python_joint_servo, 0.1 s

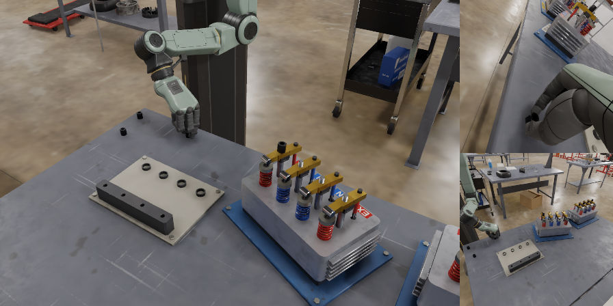R joints 79 -4 106 39 -97 -80, 275 -302 21, 3 1 -100, 99 15 3, 4, tips 20 40 149, 21 74 150, 8 53 89, -13 48 80. Torso joints 758. Base. Camera 1205 -687 703, -69 39 -61, 50 87 -1
arm.servo_j([1.373, -0.078, 1.854, 0.686, -1.700, -1.402])
arm.gripper.move(0.004)
arm.move_thumb(0.020, 0.040, 0.149)
arm.move_index(0.021, 0.074, 0.150)
arm.move_middle(0.008, 0.053, 0.089)
arm.move_ring(-0.013, 0.048, 0.080)
torso.move(0.758)
base.move(0.000, 0.000, 0.000)

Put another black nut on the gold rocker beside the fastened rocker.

arm.gripper.move(0.000)
arm.move_thumb(0.020, 0.045, 0.147)
arm.move_index(0.022, 0.068, 0.148)
arm.move_middle(0.008, 0.053, 0.087)
arm.move_ring(-0.013, 0.048, 0.078)
